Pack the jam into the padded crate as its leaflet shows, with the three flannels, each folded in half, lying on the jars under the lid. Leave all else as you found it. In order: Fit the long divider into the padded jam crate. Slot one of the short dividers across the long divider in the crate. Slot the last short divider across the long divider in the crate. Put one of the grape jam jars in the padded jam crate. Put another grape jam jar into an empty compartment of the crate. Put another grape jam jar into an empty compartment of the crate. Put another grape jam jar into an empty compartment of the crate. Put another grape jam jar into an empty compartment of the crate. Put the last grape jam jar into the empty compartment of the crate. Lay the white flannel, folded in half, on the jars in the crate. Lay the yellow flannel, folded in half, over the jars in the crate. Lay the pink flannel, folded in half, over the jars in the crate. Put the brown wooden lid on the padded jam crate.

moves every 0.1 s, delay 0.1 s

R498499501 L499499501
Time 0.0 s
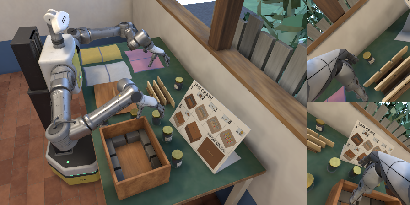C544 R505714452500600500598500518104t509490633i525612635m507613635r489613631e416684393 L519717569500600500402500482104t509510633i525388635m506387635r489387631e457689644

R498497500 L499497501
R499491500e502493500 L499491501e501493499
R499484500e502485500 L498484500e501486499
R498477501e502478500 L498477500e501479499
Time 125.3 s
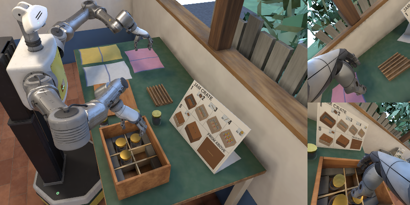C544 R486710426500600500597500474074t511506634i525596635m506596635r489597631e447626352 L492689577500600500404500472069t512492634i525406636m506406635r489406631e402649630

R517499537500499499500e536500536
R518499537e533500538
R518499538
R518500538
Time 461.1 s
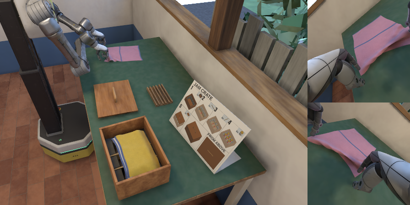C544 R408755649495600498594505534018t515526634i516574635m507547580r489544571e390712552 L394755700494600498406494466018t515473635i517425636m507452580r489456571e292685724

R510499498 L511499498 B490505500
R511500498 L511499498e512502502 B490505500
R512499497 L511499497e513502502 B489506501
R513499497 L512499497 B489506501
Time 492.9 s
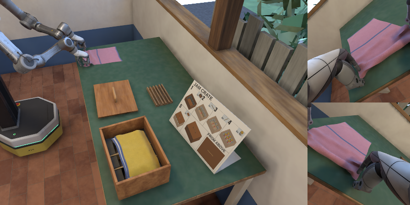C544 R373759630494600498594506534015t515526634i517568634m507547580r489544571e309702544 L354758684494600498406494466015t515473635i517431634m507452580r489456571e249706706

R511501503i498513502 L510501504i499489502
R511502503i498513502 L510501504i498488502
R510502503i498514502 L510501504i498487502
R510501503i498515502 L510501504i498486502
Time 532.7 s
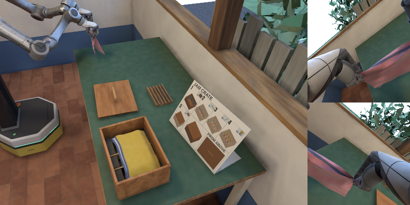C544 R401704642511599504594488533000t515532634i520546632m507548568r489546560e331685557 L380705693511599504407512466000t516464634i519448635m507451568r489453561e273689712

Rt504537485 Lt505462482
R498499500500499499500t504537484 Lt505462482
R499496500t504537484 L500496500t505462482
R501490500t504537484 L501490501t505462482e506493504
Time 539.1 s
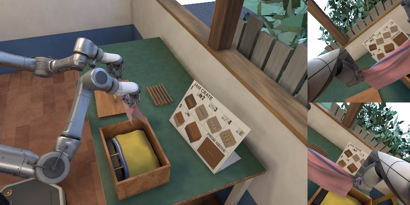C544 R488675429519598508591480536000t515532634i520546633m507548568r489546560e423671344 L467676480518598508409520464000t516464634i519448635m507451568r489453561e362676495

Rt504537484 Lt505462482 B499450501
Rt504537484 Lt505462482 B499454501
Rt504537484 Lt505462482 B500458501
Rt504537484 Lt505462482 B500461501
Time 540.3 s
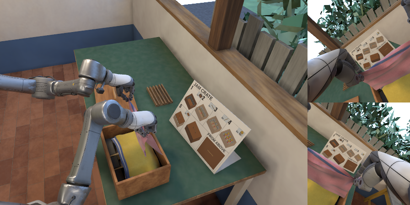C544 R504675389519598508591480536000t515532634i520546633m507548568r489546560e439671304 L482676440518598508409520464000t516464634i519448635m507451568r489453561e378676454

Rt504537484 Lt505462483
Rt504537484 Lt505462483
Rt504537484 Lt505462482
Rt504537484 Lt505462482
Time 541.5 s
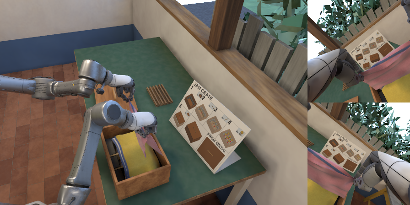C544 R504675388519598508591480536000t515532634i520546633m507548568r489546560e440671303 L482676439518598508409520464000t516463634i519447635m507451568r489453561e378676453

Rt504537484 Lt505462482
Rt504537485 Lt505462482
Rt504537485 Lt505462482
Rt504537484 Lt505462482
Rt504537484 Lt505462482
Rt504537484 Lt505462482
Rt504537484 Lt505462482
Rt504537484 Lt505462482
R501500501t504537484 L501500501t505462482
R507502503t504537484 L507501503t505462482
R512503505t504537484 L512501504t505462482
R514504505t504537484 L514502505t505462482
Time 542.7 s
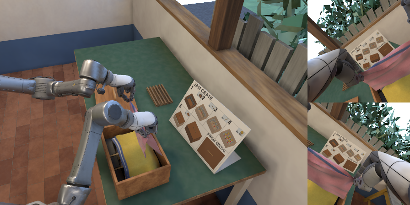C544 R505676389519598508591480536000t515532634i520546633m507548568r489546560e440671304 L483676440518598508409520464000t516463634i519447635m507451568r489453561e378675453

R513503505t504537484 L514502505t505462482
R513503505t504537485 L513502505t505462482
R513504505t504537485 L513502505t505462482
R512504505t504537484 L513502505t505462482
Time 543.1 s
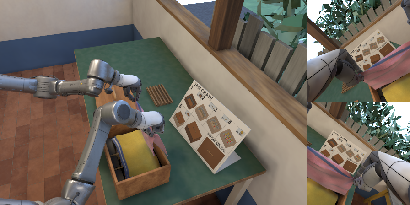C544 R512678391518598507591480536000t515532634i520546633m507548568r489546560e441669307 L490678442518598508409519464000t516463634i519447635m507451568r489453561e382673452

R511505505t504537484 L512504505t505462482
R510508504500499500500t504537484 L509508504t505462482
R508511503t504537484 L507511503t505462482
R506512502t504537484 L505512502t505462482
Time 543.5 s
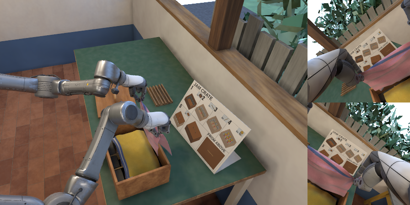C544 R517681394518598507591481537000t516532634i520546633m507548568r489546560e441667310 L495680444518598508409519464000t516463634i519447635m507451568r489453561e384671450

R504514501t504537484 L503514502t505462482
R502515501t504537484 L502514501t505462482
R499515500t504537484 L500515500t505462482
R497514499t504537484 L497514499t505462482
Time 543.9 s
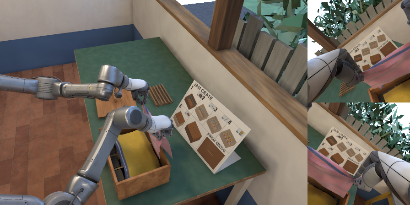C544 R520687395518598507591481537000t516532634i520546633m507548568r489546560e440669311 L498686445518598508409520464000t516463634i519447635m507451568r489453561e384672449

R495514498t504537484 L494514498t505462482
R493513497t504537484 L493513497t505462482
R492514497t504537484i506471481 L492514496t505462482
R492514497t504537484e496507496 L492513496t505462482
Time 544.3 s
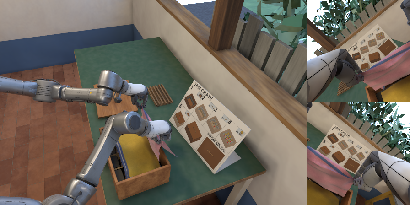C544 R518693394518598507591480537000t516532634i520546633m507548568r489546560e438673309 L496693445518598508409520464000t516463634i519447635m507451568r489453561e381676448

R492513496t504537485e496506495 L492513497t505462482
R491513496t504537485e495507496 L491513497t505462482
R490512496t504537484 L490512496t505462482
R488511495500500499500t504537484 L488511495500500499500t505462482
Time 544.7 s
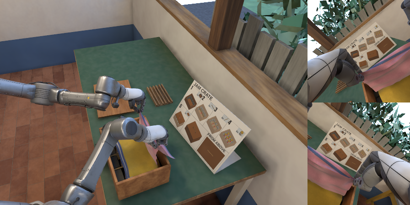C544 R515699393518598508591480537000t515532634i520546633m507548568r489546560e436676307 L493699443518598508409520464000t516463634i519447635m507451568r489453561e378680448

R487509494t504537484 L488509494t505462482e491508502
R487508494501500499500t504537484 L487508495500500499500t505462482
R488506495t504537484 L488506496t505462482
R491505496t504537484 L490505496500500499500t505462482
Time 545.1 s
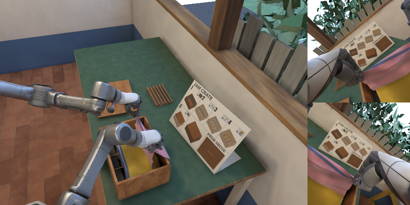C544 R510704391520598508591479537000t515532634i520546633m507548568r489546560e433681303 L489703441520598508409521464000t516463634i519447635m507451568r489453561e373684449

R494503498t504537484 L494503497t505462482
Rt504537484 L497501499t505462482
Rt504537484 Lt505462482
Rt504537484 Lt505462482
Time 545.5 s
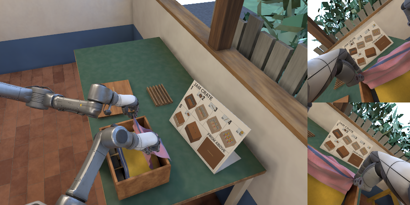C544 R508706390520598508591478537000t515532634i520546633m507548568r489546560e431683302 L486705440521598508409522464000t516463634i519447635m507451568r489453561e370687449

Rt504537484 Lt505462482
R498499499500500499500t504537484 Lt505462482
Rt504537484 Lt505462482
R499499499t504537484 Lt505462482
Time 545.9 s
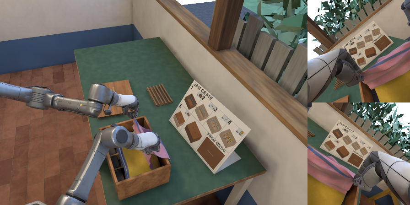C544 R508706390520598508590478537000t515532634i520546633m507548568r489546560e431683302 L486705440520598508409522464000t516463634i519447635m507451568r489453561e370687449

Rt504537484 Lt505462482
Rt504537484 Lt505462482
Rt504537484 Lt505462482
Rt504537484 Lt505462482
Rt504537484 Lt505462482
Rt504537484 Lt505462482
Rt504537484 Lt505462482
Rt504537484 Lt505462482
Rt504537484 Lt505462482
Rt504537484 Lt505462482
Rt504537484 Lt505462482
Rt504537484 Lt505462482
Rt504537484 Lt505462482
Rt504537484 Lt505462482
Rt504537484 Lt505462482
Rt504537484 Lt505462482
Rt504537484 Lt505462482
Rt504537484 Lt505462482
Rt504537484 Lt505462482
Rt504537484 Lt505462482
Rt504537484 Lt505462482
Rt504537484 Lt505462482
Rt504537484 Lt505462482
Rt504537484 Lt505462482
Rt504537484 Lt505462482
Rt504537484 Lt505462482
Rt504537484 Lt505462482
Rt504537484 Lt505462482
R495501498t504537484 L495501498t505462482
R491503497t504537484 L491503496t505462482
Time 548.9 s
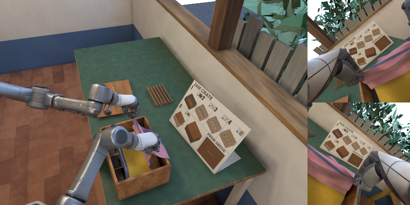C544 R508706390520598508590478537000t515532634i520546633m507548568r489546560e431683302 L486705440520598508409522464000t516463634i519447635m507451568r489453561e370687449

R488505495t504537484 L488505495501500499500t505462482
R488505495500500499500t504537484 L488505495t505462482
R487506495t504537484 L487507495t505462482
R488506495501500499500t504537484 L488506495t505462482
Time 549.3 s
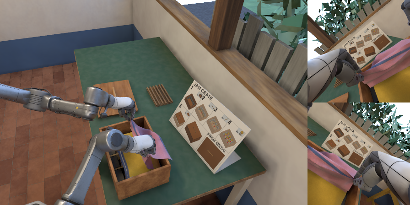C544 R503708388521597508590477537000t515532634i520546633m507548568r489546560e428686299 L482707439521597509410523464000t516463634i519447635m507451568r489453561e367690449

R488506495t504537484 L488506495500500499500t505462482
R488506495t504537484 L488506495t505462482
R488506495500500499500t504537484 L488506495t505462482
R488506495t504537484e495505493 L488507495t505462482
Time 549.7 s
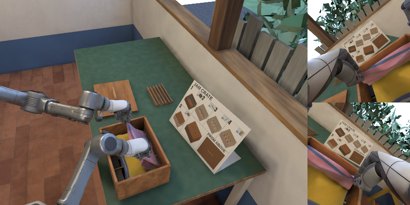C544 R499711386522597509590476536000t515532634i520546633m507548568r489546560e425690296 L477711437522597509410524464000t516463634i519447635m507451568r489453561e362693448

R488507495t504537484e495504493 L488507495501500499500t505462482
R489507495500500499500t504537484e494506494 L488507495t505462482
R489507495t504537484e493507495 L489506495t505462482
R488507495501500499500t504537484e493507495 L489507495500500499500t505462483
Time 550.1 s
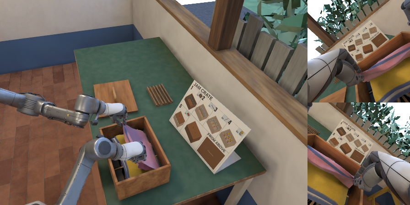C544 R494714384524597509590475536000t515532634i520546633m507548568r489546560e422693293 L472713435523597510410525464000t516463634i519447635m507451568r489453561e358696448

R488507495t504537484 L489508496t505462483
R489508496500500499500t504537484 L488508496501500499500t505462482
R489508496500500499500t504537484 L489508495501500499500t505462482
R489508496501500499500t504537484 L490509495500500498500t505462482
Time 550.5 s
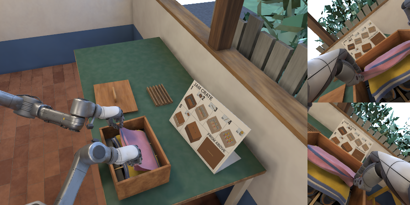C544 R490718383525596510589473536000t515532634i520546633m507548568r489546560e418696290 L468717433525596510410527464000t516463634i519447635m507451568r489453561e353700447

R490509496501500499500t504537484 L490510496500500498500t505462482e490504499
R491510496500500498500t504537484 L490509496t505462483e491504500
R492508497t504537484 L492508496501500499500t505462483e493504499
R493507497t504537484 L494506497t505462482
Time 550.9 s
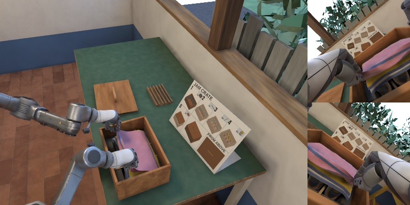C544 R486722381527596510589471536000t515532634i520546633m507548568r489546560e414699288 L464721431527596511411529464000t516463634i519447635m507451568r489453561e348702446

R496503498501500500500t504537484 L496503499t505462482
Rt504537484 Lt505462482
Rt504537484 Lt505462482
Rt504537484 Lt505462482
Rt504537484 Lt505462482
Rt504537484 Lt505462482
Rt504537484 Lt505462482
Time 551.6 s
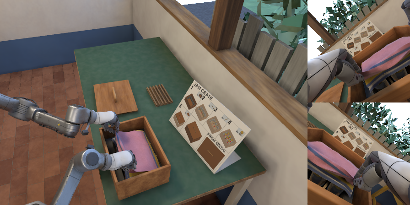C544 R485724381527596511589471536000t515532634i520546633m507548568r489546560e412700287 L463723431527596511411529464000t516463634i519447635m507451568r489453561e346703446

R499499500500500499500t504537484 Lt505462482
Rt504537484 Lt505462482
Rt504537484 Lt505462482
Rt504537484 Lt505462482
Rt504537484 Lt505462482
Rt504537484 Lt505462482
Rt504537484 Lt505462482
Rt504537484 Lt505462482
Rt504537484 Lt505462482
Rt504537484 Lt505462482
Rt504537484 Lt505462482
Rt504537484 Lt505462482
Rt504537484 Lt505462482
Rt504537484 Lt505462482
Rt504537484 Lt505462482
Rt504537484 Lt505462482
Rt504537484 Lt505463482
Rt504537484 Lt505463482
Rt504537484 Lt505462482
Rt504537484 Lt505462482
Rt504537484 Lt505463482
Rt504537484 Lt505463482
Rt504537484 Lt505463482
Rt504537484 Lt505463482
Rt504537484 Lt505463482
Rt504537484 Lt505463483
Rt504537484 Lt505463483
Rt504537484 Lt505463482
Rt504537484 Lt505463482
Rt504537484 Lt505463482
Rt504537484 Lt505463482
Rt504537484 Lt505463482
Rt504537484 Lt505463483
Rt504537484 Lt505463483
Rt504537484 Lt505463482
Rt504537484 Lt505463482
Rt504537484 Lt505463482
Rt504537484 Lt505463482
Rt504537484 Lt505463482
Rt504537484 Lt505463483
Rt504537484 Lt505463483
Rt504537484 Lt505463482
Rt504537484 Lt505463482
Rt504537484 Lt505463482
Rt504537484 Lt505463482
Rt504537484 Lt505463483
Rt504537484 Lt505463483
Rt504537484 Lt505463482
Rt504537484 Lt505463482
Rt504537484 Lt505463482
Rt504537484 Lt505463482
Rt504537484 Lt505463482
Rt504537484 Lt505463483
Rt504537484 Lt505463483
Rt504537484 Lt505463482
Rt504537484 Lt505463482
Rt504537484 Lt505463482
Rt504537484 Lt505463483
Rt504537484 Lt505463483
Rt504537484 Lt505463482
Rt504537484 Lt505463482
R499501499499500501500t504537484 L499501500t505463482
R500503500499500502500t504537484 L499504500499500501500t505463483
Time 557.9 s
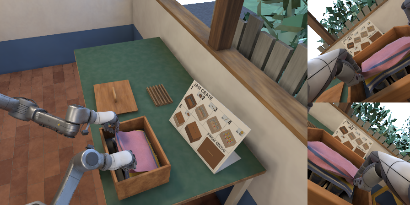C544 R485724381528595511589470536000t515532634i520546633m507548568r489546560e412700287 L463723431527596511411529464000t516463634i519447635m507451568r489453561e346703446

R500505500499500503500t504537484 L500505500499500502500t505463483
R500506500499500503500t504537484 L500505500499500503500t505463482
R500505500499500503500t504537484 L500505500499500503500t505463482
R500505500499500502500t504537484 L500505500499500503500t505463482
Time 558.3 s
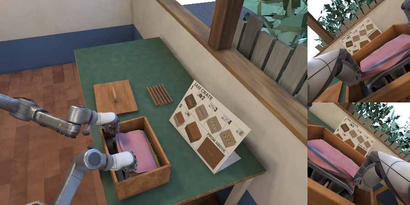C544 R485726381523597509590475536000t515532634i520546633m507548568r489546560e413700288 L463725431524597510410526464000t516463634i519447635m507451568r489453561e347703446

R500504500499500502500t504537484 L500504500499500502500t505463483
R499503500499500502500t504537484 L499503500499500502500t505463483
R499501500t504537484 L499502500t505463482
Rt504537484 Lt505463482
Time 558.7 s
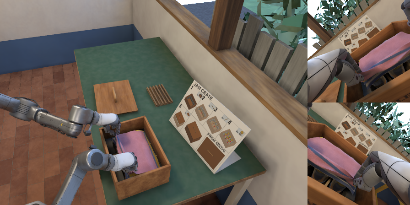C544 R485728381520598508591478536000t515532634i520546633m507548568r489546560e413700289 L463728431520598509409522464000t516463634i519447635m507451568r489453561e348703446

Rt504537484 Lt505463482
Rt504537484 Lt505463483
Rt504537484 Lt505463483
Rt504537484 Lt505463482
Rt504537484 Lt505463482
Rt504537484 Lt505463482
Rt504534486i505475484m500500501r500500501 Lt504466485i506532481m500500501
Rt502521494i501493495m500499505r500499504 Lt502480493i503514493m500501505r500502504
Rt501507499i498514502m500500506r500500507 Lt500498498i498491500m500501509r500503507
Rt500501500i497521502m500498509r500498509 Lt499505500i497483501m499499508r500501506
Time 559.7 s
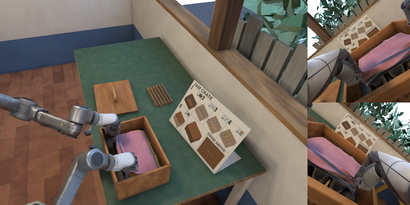C544 R485728381520598508590478536000t516533634i519549633m507548571r489545563e413700289 L463728431520598508409522464000t516462634i518446635m507452571r489455563e348703446

Rt499498501i497521502m500498506r500498507 Lt499507500i498484500m499500507r500501506
Rm500499504 Lt499507501i499490500m500500502r500501505
R499499499i499504501m500500502 Li500498500m500501501
Ri500499500m500501502 Lt500500501m500501501
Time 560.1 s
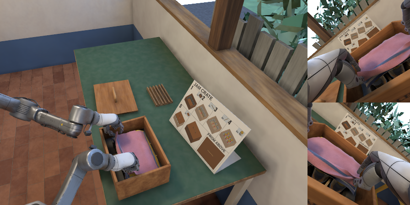C544 R485728381520598508590478536010t516533635i516571635m507546578r489543571e413700289 L463728431520598508409522464010t516468634i517430635m507452579r489457571e348703446

hold
Lt500499500
Ri500499500 Lm500500501
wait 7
R498497499500500501500 L498497499499500501500
R497496499499500502500 L496495498499500502500
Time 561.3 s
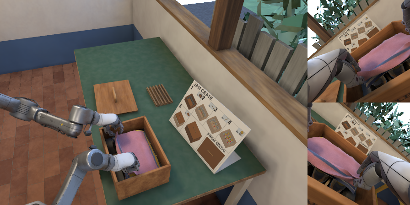C544 R485728381520598508590478536009t516532635i516569635m507547580r489543571e413700289 L463728431520598508409522464009t516467634i517431636m507453580r489457572e348703446

R497494499498500503500 L496493498499500503500
R496494499498500503500 L496493499499499503500
R497493499499500503500 L498493499498499503500
R498493499499500503500 L498493499498500503500
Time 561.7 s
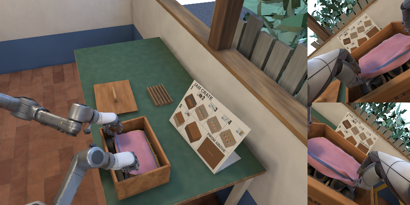C544 R484727380517598506591482537009t516532635i516569635m507547580r489543571e415699289 L462726431517598507409518463009t516467634i517431636m507453580r489457572e349702446

R499492499499500503500 L499492499499500503500
R499492499499500503500 L499492500499500503500
R500492500499500503500 L500492500499500503500
R501493501499500503500e510492504 L501492501499500503500
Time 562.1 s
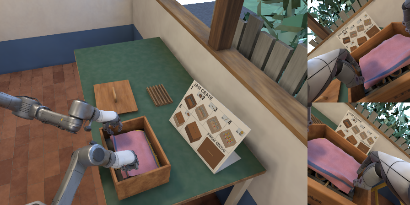C544 R484724380512599505592487537009t516532635i516569635m507547580r489543571e417697290 L462723430512599505408513462009t516467634i517431636m507453580r489457572e351701446

R503493502499500503500 L502493501499500503500
R504493501498500503500 L503494501499500503500
R503493502498500503500 L504494502499500503500
R503494502499500503500 L504493502499500503500
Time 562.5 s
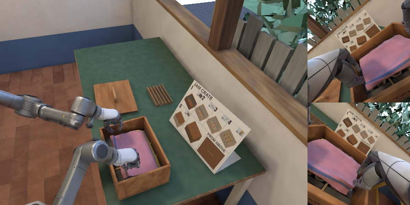C544 R485722380508600503592491537009t516532635i516569635m507547580r489543571e420694291 L463721431508600503408509462009t516467634i517431636m507453580r489457572e355699447

R504494502499500503500 L504493502499500503500
R504494501499500502500 L504493502499500502500
R503494501499500502500 L503494501499500502500
R502494501499500502500 L502495501499500502500
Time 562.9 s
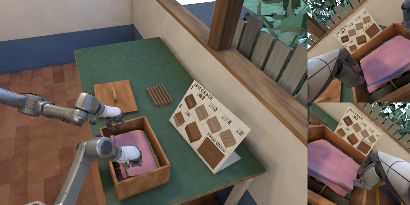C544 R487720381504600502593496537009t516532635i516569635m507547580r489543571e423692294 L465718432504600502408504462009t516467634i517431636m507453580r489457572e359696447

R501496501
L500498500
hold
hold
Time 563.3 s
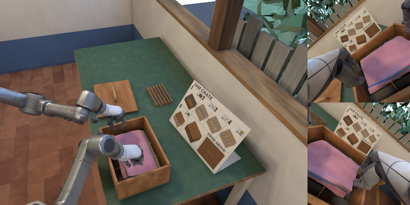C544 R488718382502600501593498537009t516532635i516569635m507547580r489543571e424691295 L466717432502600501407502462009t516467634i517431636m507453580r489457572e361695447

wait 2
R499501500499499501500 L500501500499501501500
R499502501499499502500 L500503499499502503500
R499502501499498503500 L501503499499502503500
R500502501499498503500 L501503499499501503500
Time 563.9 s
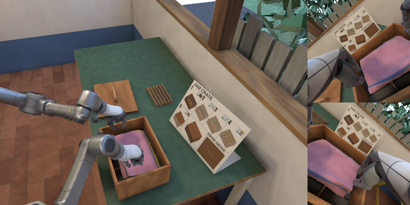C544 R487719382500600500592500538009t516532635i516569635m507547580r489543571e425691295 L466718432500600500407500464009t516467634i517431636m507453580r489457572e361695447

R500502501499498503500 L501503499499501503500
R499502501499498503500 L501503498499502503500
R498503501498499503500 L501503499499502502500
R499503501498499502500 L501503499499502502500
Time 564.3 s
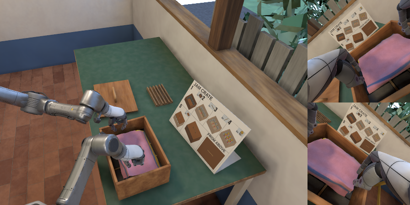C544 R487720382496600498591505541009t516532635i516569635m507547580r489543571e426689296 L466720431495600499406495466009t516467634i517431636m507453580r489457572e363693447

R499502501499498502500 L500503499499502503500
R499502501499498503500 L500503498499502503500
R499503501499498503500 L501503498499501503500
R499503502499498503500 L501503499499501503500e507494502
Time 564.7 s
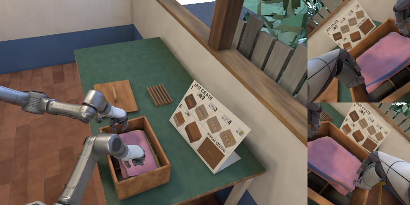C544 R487722383492600496590509543009t516532635i516569635m507547580r489543571e427689298 L467722431491600497406491468009t516467634i517431636m507453580r489457572e365692447

R499502501498499503500 L501503499499502503500
R499502501498499503500 L501503500499502503500
R499503501499498502500 L501503499499502502500
R499502501499498502500 L500503499499502502500
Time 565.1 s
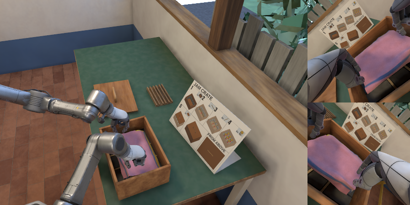C544 R487724383487599493588514544009t516532635i516569635m507547580r489543571e428687300 L468723431486599496405486471009t516467634i517431636m507453580r489457572e367691447

R499502501499498503500 L500503498499502503500
R499503502499498503500 L501503499499501503500
R499505501499499502500 L501504499499501502500
R499506500499499501500 L500507499
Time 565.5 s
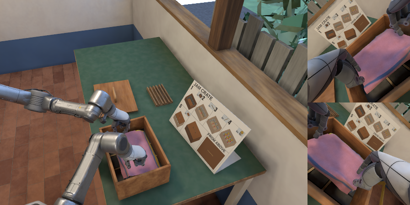C544 R487725384484598491586518547009t516532635i516569635m507547580r489543571e429686301 L468725430482598495405482473009t516467634i517431636m507453580r489457572e369689447

R499508500 L499508499500501501500
R498508500500500500500 L499509500
R499507499 L499507500500500500500
R499505499 L499505500
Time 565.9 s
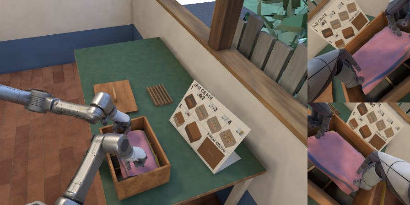C544 R487729384482598490586520548009t516532635i516569635m507547580r489543571e428687302 L468729430480598495405480475009t516467634i517431636m507453580r489457572e369690446

L499502500
R499500500
hold
hold
hold
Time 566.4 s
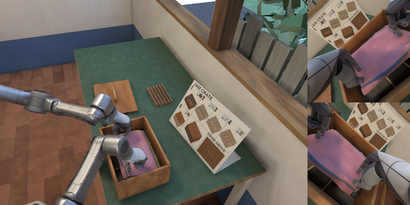C544 R487731384483598490586520547009t516532635i516569635m507547580r489543571e428687302 L468730430481598495405480474009t516467634i517431636m507453580r489457572e369690446

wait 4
R499499499
hold
hold
hold
R496499498 L496499499
R494499497 L494499498
R493499497 L493499497
R493499497 L493499496
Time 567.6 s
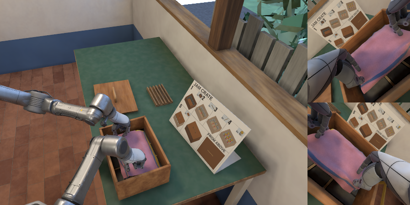C544 R486730383483598490586520547009t516532635i516569635m507547580r489543571e427688301 L467730430481598495405480474009t516467634i517431636m507453580r489457572e368691446

R493499497 L493500497
R494499497 L494500498
R496499499 L496499498
hold
